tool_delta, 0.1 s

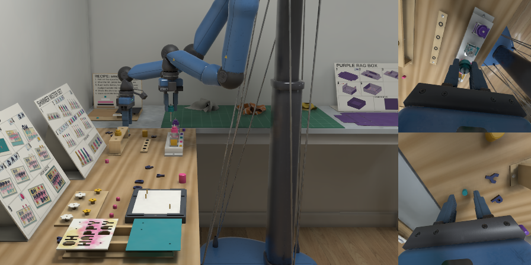R -330 490 2218, 0 100 0, -16 0 -99, 40. L -114 377 1993, 0 100 0, 98 0 22, 26. Base. Camera 536, 0 23 97, 100 -1 0

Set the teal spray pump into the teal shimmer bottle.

R500500500 L506517528500500474494 B500500500
